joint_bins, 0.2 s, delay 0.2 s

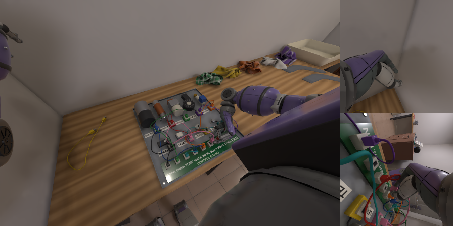R joints 26 72 -41 83 -62 102 -17, 224 -345 906, 3 76 -65, -100 3 0, 4, tips 16 33 124, 16 59 125, 7 45 63, -10 43 56. L joints 86 10 -23 69 -8 -96 95, 701 225 1283, 66 -16 -73, -24 -97 0, 13, tips 15 -27 125, 15 -66 125, 6 -43 74, -10 -40 66. Torso joints 517. Base. Head -28 50. Camera 98 -36 1409, 57 -30 -77, -47 -88 0

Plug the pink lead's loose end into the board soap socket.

128 126 128 126 127 129 127 0 128 128 128 128 128 128 128 128 128 128 128 129 128 128 128 128 128 128 128 35 128 128 128 128 128 128 128 128 128 128 128 128 128 128 128 128 128 128
